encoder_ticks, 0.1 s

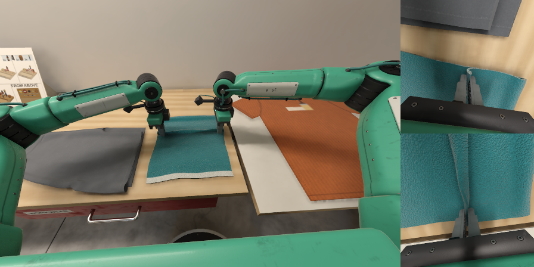R joints 104 33 -104 105 -80 82 -21, 557 -116 173, 0 -1 -100, 100 1 0, 5. L joints 90 37 -85 106 91 -94 -21, 556 134 173, 1 0 -100, 100 -1 1, 5. Torso joints 444. Base. Camera 136 -5 586, 70 -4 -71, -6 -100 0
3236,2423,867,3240,1138,2977,1809,5,3071,2465,1077,3256,3078,977,1810,5,444,0,0,2048

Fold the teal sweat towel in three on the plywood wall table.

3236,2423,867,3240,1138,2977,1809,5,3073,2464,1078,3253,3080,975,1809,20,444,0,0,2048
